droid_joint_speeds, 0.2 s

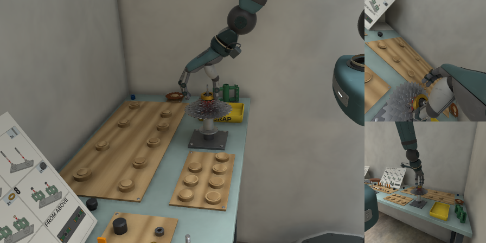R joints 0 19 135 -10 -1, 511 12 151, 1 -1 -100, 100 0 1, 65, tips 9 2 124, 24 81 126, 7 82 126. Torso joints 630. Base. Camera 329 951 533, 22 -87 -44, -97 -22 -5

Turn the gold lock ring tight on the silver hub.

[0.00, 0.18, -0.30, 0.12, 0.00, 0.39, 0.030, 0.011, 0.003, 0.000, 0.000, 0.000, 0.000, 0.000, 0.000, 0.000, 0.000, 0.000, 0.00]
